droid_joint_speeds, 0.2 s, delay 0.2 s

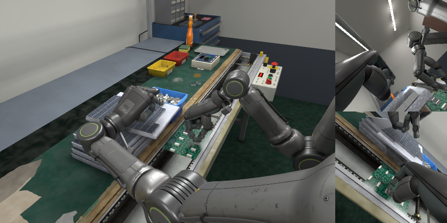R joints 2 3 131 7 -98 -3, 479 -247 11, -4 0 -100, 99 12 -4, 0, tips 16 48 146, 20 61 147, 8 54 75, -12 51 66, -26 50 60. L joints 42 -11 51 100 -87 -103, 600 -192 151, -11 -92 -37, 29 33 -90, 0, tips 25 -53 95, 20 -57 148, 7 -52 89, -12 -48 79, -26 -46 72. Torso joints 715. Camera 257 424 543, 39 -76 -52, -89 -46 1

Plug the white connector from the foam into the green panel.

[-0.08, -0.01, 0.04, 0.03, 0.15, -0.09, 1.00, 0.000, 0.000, 0.000, 0.000, 0.000, 0.000, 0.000, 0.000, 0.000, 0.000, 0.000, 0.000, 0.000, 0.000, 0.000, 0.00, 0.00, 0.00, 0.00, 0.00, 0.00, 1.00, 0.000, 0.000, 0.000, 0.000, 0.000, 0.000, 0.000, 0.000, 0.000, 0.000, 0.000, 0.000, 0.000, 0.000, 0.000, 0.000]
